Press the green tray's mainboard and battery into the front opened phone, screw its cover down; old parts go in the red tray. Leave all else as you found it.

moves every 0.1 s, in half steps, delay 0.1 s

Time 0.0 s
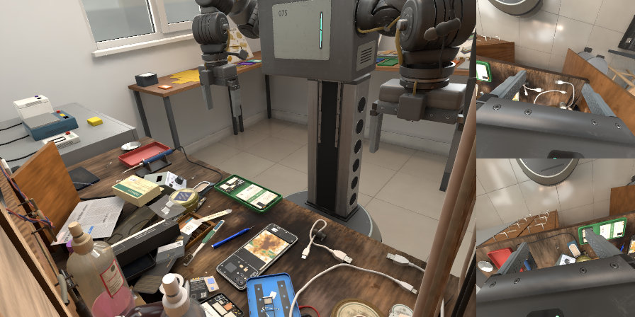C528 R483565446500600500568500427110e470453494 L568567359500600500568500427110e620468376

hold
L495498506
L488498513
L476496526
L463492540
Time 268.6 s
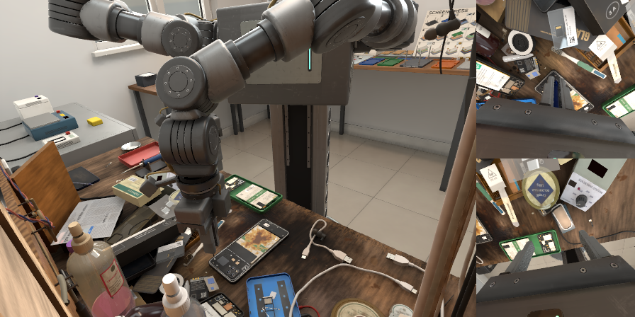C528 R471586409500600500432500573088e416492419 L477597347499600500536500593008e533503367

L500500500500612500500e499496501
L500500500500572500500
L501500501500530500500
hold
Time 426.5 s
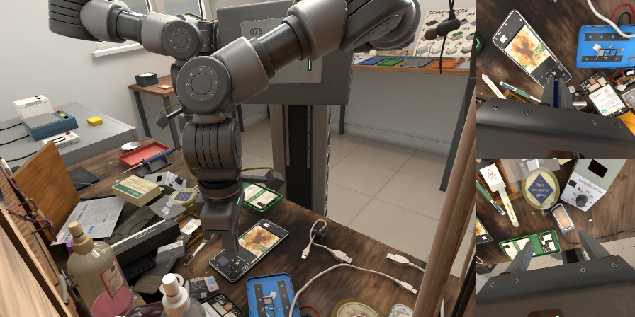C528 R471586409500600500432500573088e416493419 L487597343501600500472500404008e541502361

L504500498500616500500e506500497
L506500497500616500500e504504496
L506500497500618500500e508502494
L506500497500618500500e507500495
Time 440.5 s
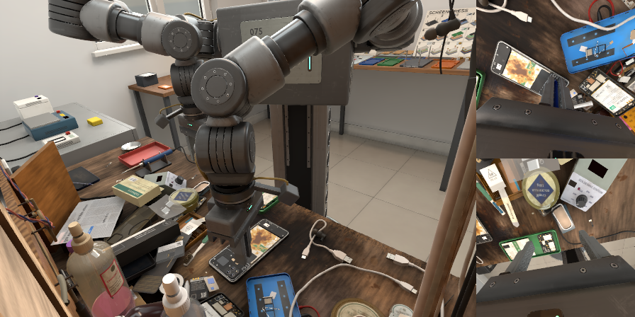C528 R471586409500600500432500573088e416493419 L492598341501600500446500416008e545500359

L501500499500620500500e501502499
L500500500500620500500e500500500
L500498500500618500500e500498500
L500500500500618500500e500500500
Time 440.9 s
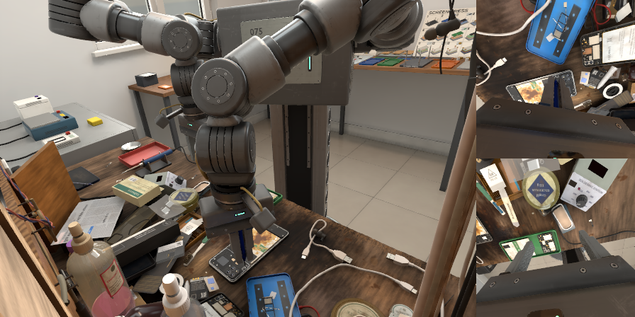C528 R471586409500600500432500573088e416493419 L492598341500600500401500486008e545500359

L500500500500618500500e500500500
L500500500500616500500e504500498
L500498500500618500500e504498498
L501500501500618500500e503496500
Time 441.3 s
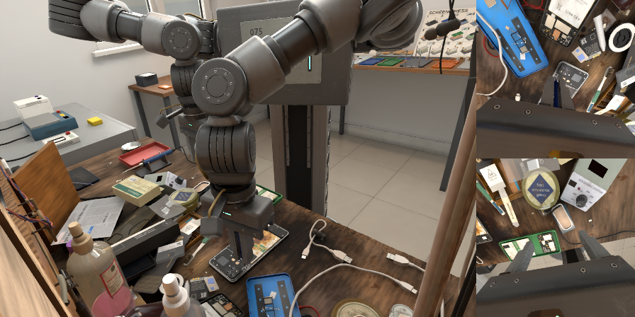C528 R471586409500600500432500573088e416493419 L492598340500600499423500564008e545500359

L501500501500620500500e503496500
L500500500500620500500e501502499
L499498499500618500500e501502499
L500500500500620500500e501502499
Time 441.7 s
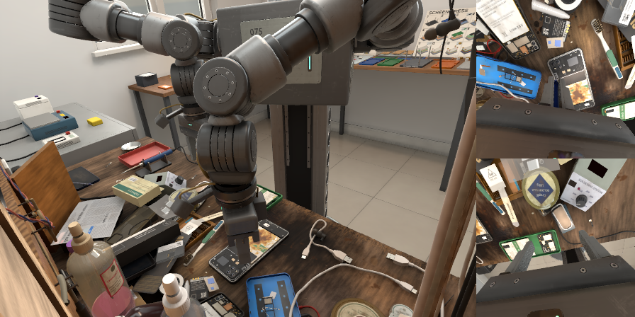C528 R471586409500600500432500573088e416493419 L492598341500600499496501600008e545499359

L500500500500620500500e501502499
L500500500500618500500e500500500
L500500500500610500500
L500502500500572500500
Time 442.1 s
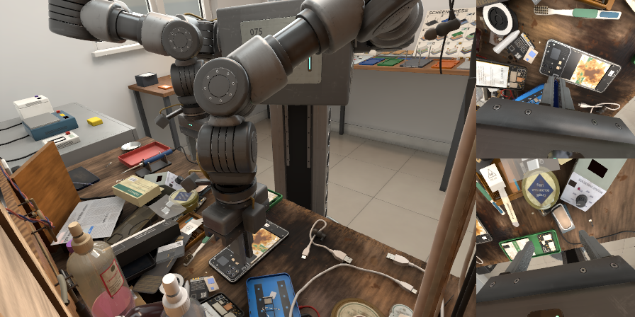C528 R471586409500600500432500573088e416493419 L492598340499600500572501569008e546500359

L500504500
hold
L500502500500500500500
hold
hold
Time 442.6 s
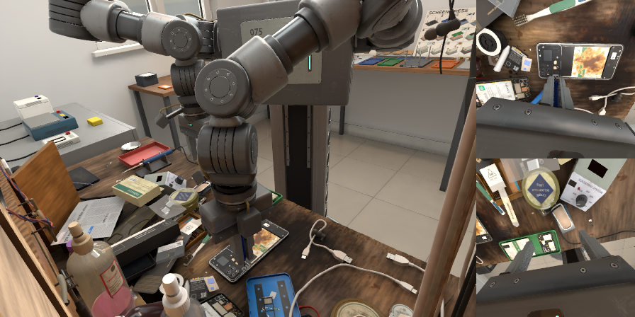C528 R471586409500600500432500573088e416493419 L492598340499600500586501552008e545498360

L500504500500492500500
L500504500500484500500
L500504500500478500500
L500506500501470501500
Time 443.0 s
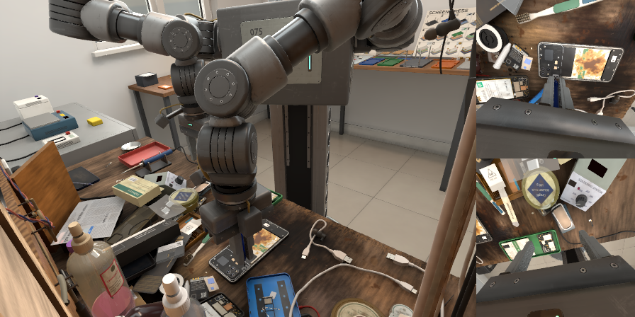C528 R471586409500600500432500573088e416493419 L492598340500600499582501558008e545499360

L500506500501436501500
L500506500500398500500
L500506500501378499500
L500506500500374500500
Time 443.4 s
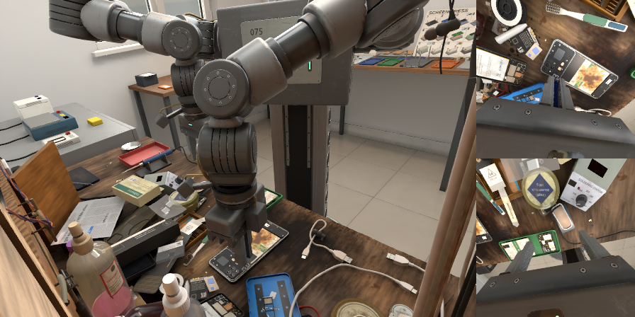C528 R471586409500600500432500573088e416493419 L492598340500600499542501591008e546502358

L501506501500374500500
L501506501500372500500
L500506500501372501500e501522496
L500506500501372501500e501506499
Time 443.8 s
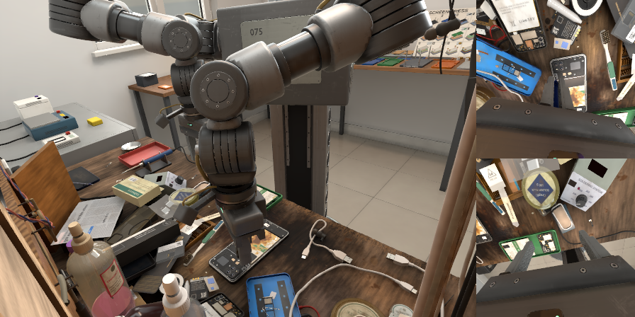C528 R471586409500600500432500573088e416493419 L492598341500600499446500584008e548509356

L500506500500372500500e496504502
L500506500500372500500e497508500
L500506500500372500500e496504502
L501506501500374500500e496504502
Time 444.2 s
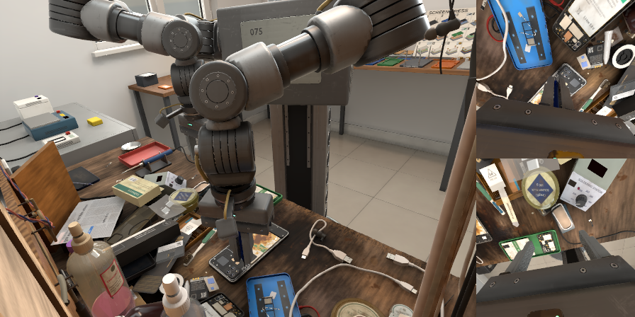C528 R471586409500600500432500573088e416493419 L492598341500600499401500511008e548509356

L501506501500372500500e496504502
L500506500503372500500e497508500
L500506500503374500500e496504502
L501506501500372500500e496504502
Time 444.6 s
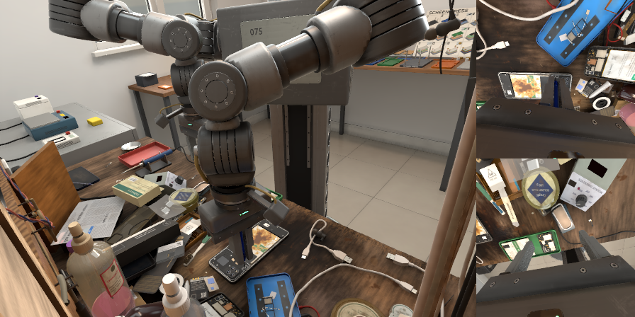C528 R471586409500600500432500573088e416493419 L492598340500600500421500438008e547509356

L501506501500372500500e500500500
L501506501500372500500e500500500
L501506501503372500500e500502500
L500506500501374499500e501508499
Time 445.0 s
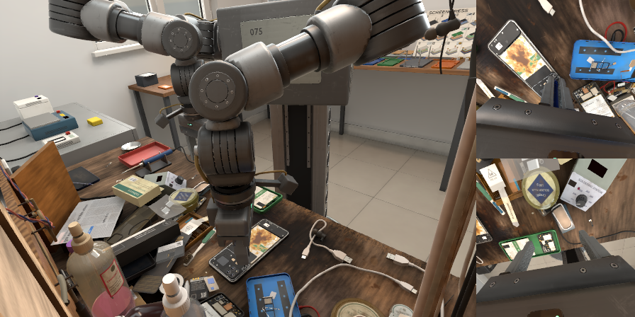C528 R471586409500600500432500573088e416493419 L492598340500600500499500400008e547508356

L500506500501374499500e501508499
L501506501500380500500
L501506501500422500500
hold
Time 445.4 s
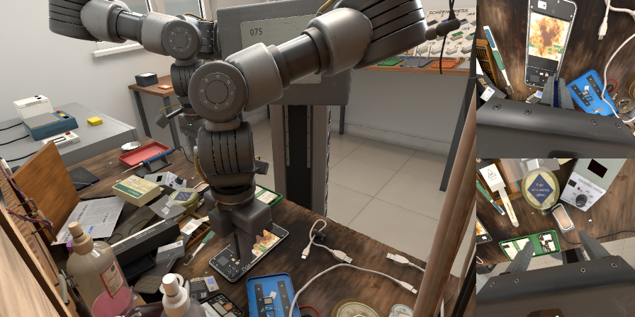C528 R471586409500600500432500573088e416493419 L492598340500600500576500435008e548511356

hold
L500506500500498500500
hold
hold
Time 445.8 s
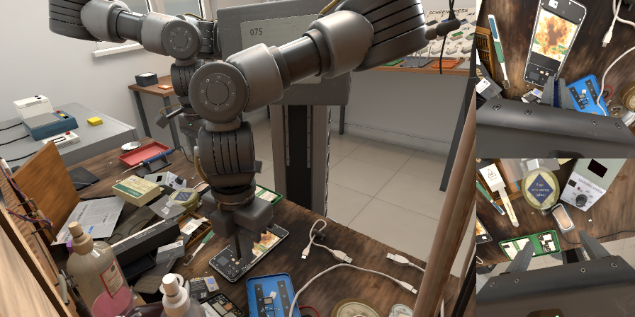C528 R471586409500600500432500573088e416493419 L492598340500600500578500437008e548511356

L500502500e499492501
L500498500500508500500e496480504
L500496500500546500500e497470506
L501496501500588500500
